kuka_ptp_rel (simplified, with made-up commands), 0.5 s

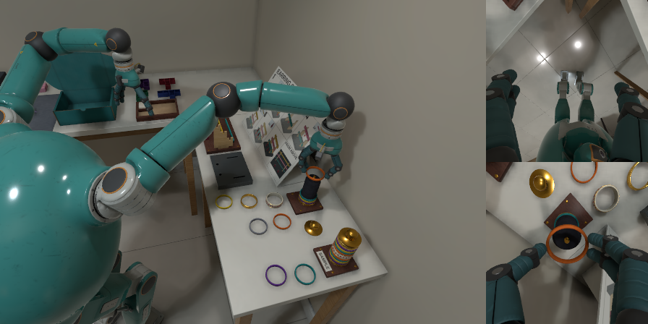R joints 142 43 108 63 62 91 16, 484 -604 158, 0 1 -100, 0 100 1, 55, tips 0 -36 145, 12 35 147, -12 35 147. L joints 135 60 -71 107 -66 99 -9, 439 80 190, 0 0 -100, 0 -100 0, 126, tips 0 75 145, 12 -74 147, -12 -74 147. Torso joints 341. Base. Camera -178 -640 758, 67 29 -69, 45 -89 6

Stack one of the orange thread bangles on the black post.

R: PTP_REL {A1 -2.38, A2 -0.70, A3 1.96, A4 2.27, A5 1.65, A6 -2.66, A7 -1.25}
R: GRIP(39.6)
